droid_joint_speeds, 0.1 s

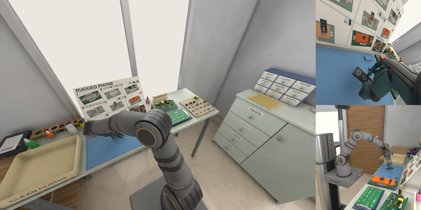R joints -11 25 29 99 -53 71 116, 471 160 888, 0 0 -100, 59 -81 0, 11, tips 14 23 91, 15 55 92, 5 37 54. Torso joints 457. Base. Camera 16 120 1441, 69 -35 -63, -46 -89 0

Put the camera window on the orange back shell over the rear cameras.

[0.55, -0.40, -0.14, 0.45, -0.03, -0.89, -0.90, 1.00, 0.000, 0.000, 0.000, 0.000, 0.000, 0.000, 0.000, 0.000, 0.000, 0.000, 0.000, 0.000, 0.00]
